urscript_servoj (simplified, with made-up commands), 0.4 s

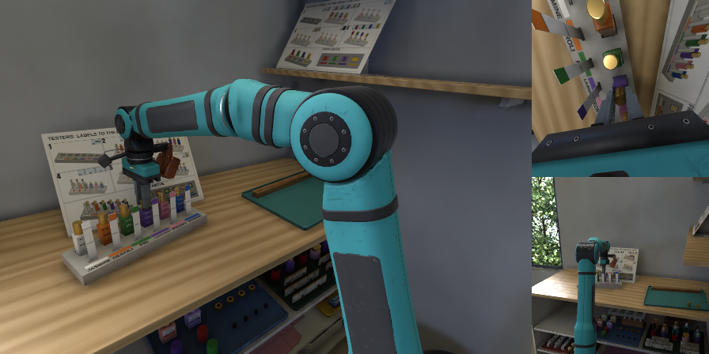R joints -32 14 88 3 77 89, 677 402 103, -3 4 -100, 84 54 0, 19. Camera -93 339 488, 86 -34 -38, -35 -94 5
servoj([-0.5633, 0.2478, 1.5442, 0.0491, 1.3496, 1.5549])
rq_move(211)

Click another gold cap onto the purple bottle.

servoj([-0.5634, 0.2445, 1.5382, 0.0491, 1.3599, 1.5561])
rq_move(255)
